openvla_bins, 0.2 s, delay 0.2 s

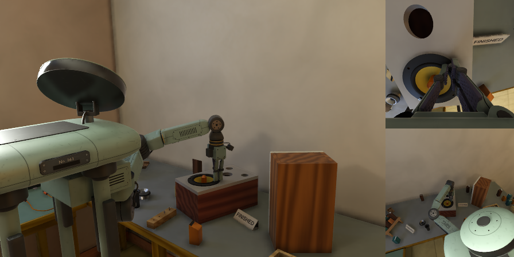R 111 218 1480, 3 98 20, 42 17 -89, 7. Base. Camera 701, -3 -98 -21

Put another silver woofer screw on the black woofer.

128 128 130 130 213 146 0 128 128 128
